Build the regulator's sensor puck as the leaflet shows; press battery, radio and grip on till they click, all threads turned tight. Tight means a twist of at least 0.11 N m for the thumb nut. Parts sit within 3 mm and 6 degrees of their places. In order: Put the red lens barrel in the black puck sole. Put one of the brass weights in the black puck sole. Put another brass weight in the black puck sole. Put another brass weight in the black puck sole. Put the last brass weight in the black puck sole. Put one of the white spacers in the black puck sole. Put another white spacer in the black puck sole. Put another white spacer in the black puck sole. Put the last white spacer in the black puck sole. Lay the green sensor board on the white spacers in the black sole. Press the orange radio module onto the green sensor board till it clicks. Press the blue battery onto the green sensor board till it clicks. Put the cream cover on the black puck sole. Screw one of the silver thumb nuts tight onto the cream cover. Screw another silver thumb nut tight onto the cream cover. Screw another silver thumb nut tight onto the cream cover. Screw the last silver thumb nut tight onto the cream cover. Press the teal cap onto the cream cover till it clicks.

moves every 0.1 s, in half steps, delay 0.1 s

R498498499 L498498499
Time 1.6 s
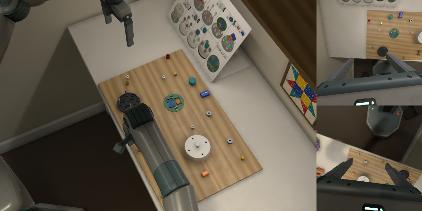C558 R477828403500600500439500580128e507773324 L454808520500600500560500420128e371755509

hold
R498500499
Re504498501 L497500497e506498502
Re504494501 Le504492506
Re506490502 Le502488507
Re506488502 Le504486508
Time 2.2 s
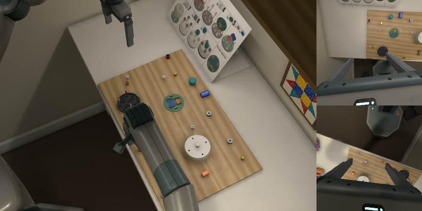C558 R477828403500600500439500580128e507772324 L454808520500600500560500420128e371755509

Re506486502 L498500499e504482508
Re506484500 Le503480510
R499500497e508482501 Le503476510
Re508480501 Le502476511
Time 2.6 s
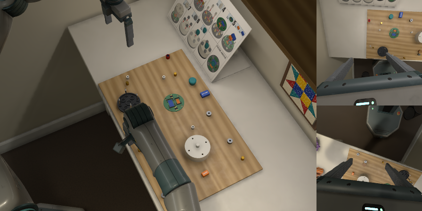C558 R477828403500600500439500579128e507769324 L454808520500600500560500420128e370751510

Re507478503 Le502474511
Re507478503 Le502474511
Re507478503 Le505472510
Re505478504 Le505472510
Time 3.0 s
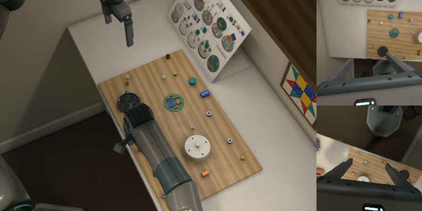C558 R477828403500600500439500580128e509766324 L454808520500600500560500420128e369746513

Re505478504 Le505472508
Re505478504 Le505472508
Re505480504 Le506474507
Re503480503 Le506476507
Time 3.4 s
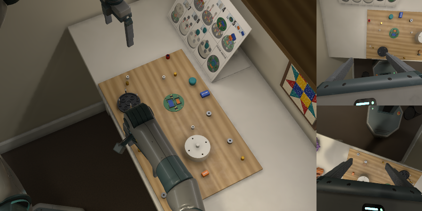C558 R477828403500600500439500580128e509762324 L454808520500600500560500420128e369741514

R498498499e503482503 Le507478505
Re503484503 Le507482505
Re503488503 Le507486503
Re501490503 L499496497e507488503
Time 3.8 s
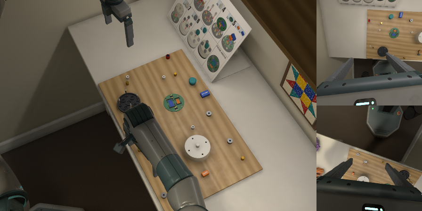C558 R477828403500600500439500579128e510758324 L454808520500600500560500420128e369737516

R498496499 Le508492501
hold
hold
hold
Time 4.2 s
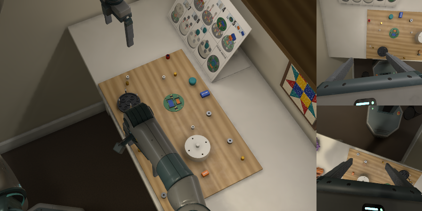C558 R477828403500600500439500579128e510756325 L454808520500600500560500420128e369735516

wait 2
L497496497
L496496494 B501501500
R499498497 L496496492 B502502500
L497498490 B503503500
L496498488 B504504500
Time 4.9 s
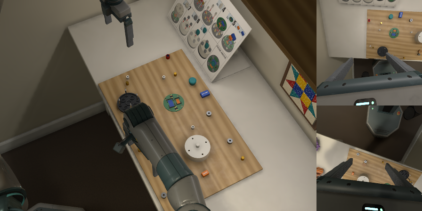C558 R477828403500600500439500579128e510756325 L454808520500600500560500420128e369735517

L496498483 B505505500
L494498481 B506506500
L493498478 B506506500
L494498476 B507506500
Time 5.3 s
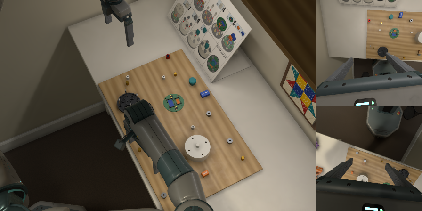C558 R478828406500600500439500579128e511756328 L454808520500600500560500420128e369734519

L493498474 B508507500
L494496470 B509508500
L494498470 B509509500
L493498467 B509509500
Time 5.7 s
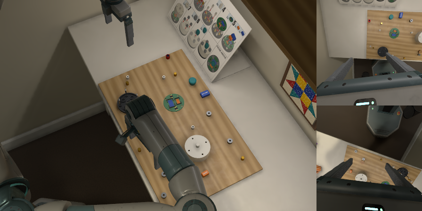C558 R478828410500600500439500579128e511756332 L455808520500600500560500420128e369734524

L492498465 B510510500
L491496462 B510510500
L491496462 B511511500
L491498460e504492495 B511511500
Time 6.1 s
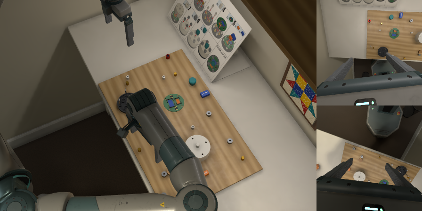C558 R479828415500600500439500579128e512756337 L455808521500600500560500420128e370733529

L490498458e504490495 B512512500
L490500458 B512512500
L491498456 B513512500
L491498456 B513512500
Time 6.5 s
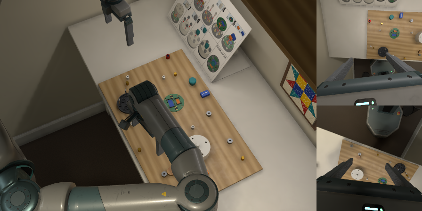C558 R480828422500600500439500579128e513756344 L454808521500600500560500420128e370731535

L492498454 B513512500
L490498453 B513512500
L490498453 B513513500
L490498453 B513513500
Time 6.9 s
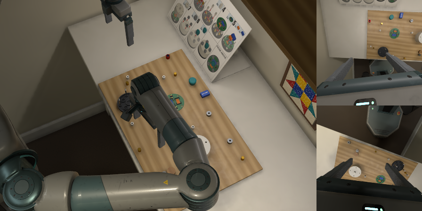C558 R481828429500600500439500579128e514756351 L455808521500600500560500420128e372730542

L491498456 B513513500
L489498455 B513512500
L492498454 B513512500
L492498454 B513512500
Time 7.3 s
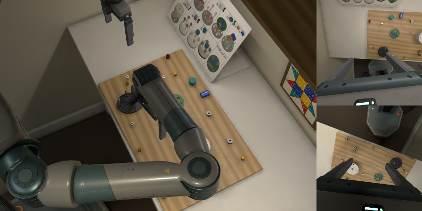C558 R482828437500600500439500579128e516756359 L454808521500600500560500420128e374729548

L491498456e514490490 B513512500
L490498458 B512512500
L489498460 B512511500
L489498460 B511511500
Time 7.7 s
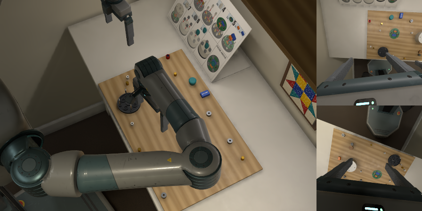C558 R484828444500600500439500579128e517756366 L455808521500600500560500420128e377727554

L491498460 B511510500
L492498463 B510510499
L492498465 B510509499
L493498467 B509509500
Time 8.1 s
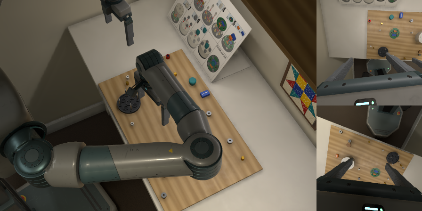C558 R485828450500600500439500580128e518756372 L454808521500600500560500420128e380726559

L492498469 B509508501
L493498472 B508508500
L493498474 B507507500
L494498476 B506507500
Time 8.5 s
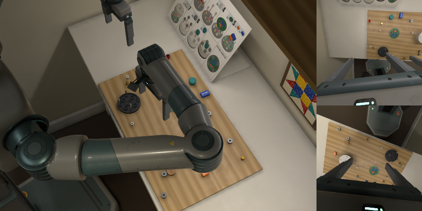C558 R486828455500600500439500580128e519756377 L454808521500600500560500420128e382725563

L493496478 B506505500
L494498481 B505505500
L496498483 B504504500
L497498486 B503503500
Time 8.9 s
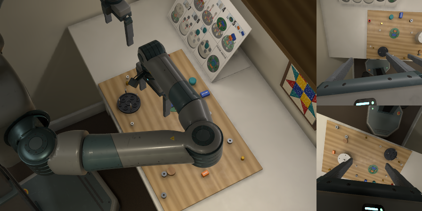C558 R486828458500600500439500580128e519756380 L454808521500600500560500420128e384725566

L495498490 B503502500
L497498490
hold
hold
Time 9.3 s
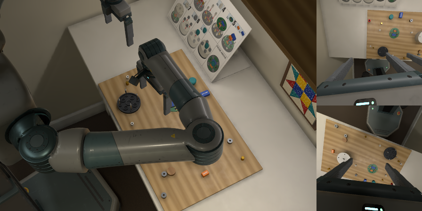C558 R486828460500600500439500579128e519756381 L454808520500600500560500420128e385724567

hold
hold
hold
R505504498 L503508503500502500500
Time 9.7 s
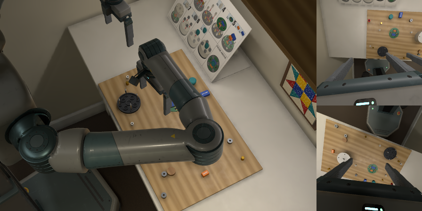C558 R486828459500600500439500579128e519756381 L454808520500600500560500420128e385724567

R514510492500502500460 L509518505500504500460
R529520485500506500460 L521540512500506500460
R545530476500508500460 L534560517500508500460
R568542468500510500460 L548582526500512500460
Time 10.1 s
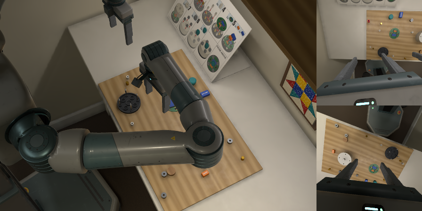C558 R489830458500600500441500581074e519757380 L457812521500600500558500419086e386726567

R584550459500512500460 L562594534501518498460
R601554452500516500481 L574602541501522498477e557574489
R611554448501518498500 L584606544501524498500e562576483
R617556443501518498500 L587606547501524498500
